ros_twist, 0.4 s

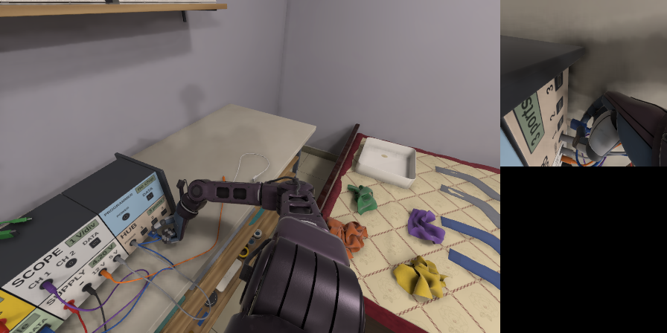R 477 -269 841, 59 80 -9, -11 -3 -99, 0, tips 15 29 90, 16 45 91, 6 38 53, -9 36 47, -18 35 43. Base. Head -66 39. Camera 84 -82 1374, 31 -71 -63, -92 -40 0

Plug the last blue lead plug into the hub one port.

twist: {linear: {x: 0.001, y: 0.009, z: 0.000}, angular: {x: -0.04, y: -0.32, z: 0.00}}
gripper: {position: 0.000}
thumb: {thumb_x: 0.000, thumb_y: 0.000, thumb_z: 0.000}
index: {index_x: 0.000, index_y: 0.000, index_z: 0.000}
middle: {middle_x: 0.000, middle_y: 0.000, middle_z: 0.000}
ring: {ring_x: 0.000, ring_y: 0.000, ring_z: 0.000}
little: {little_x: 0.000, little_y: 0.000, little_z: 0.000}
cmd_vel: {linear: {x: 0.000, y: 0.000}, angular: {z: 0.000}}
head: {pan: 0.00, tilt: 0.00}
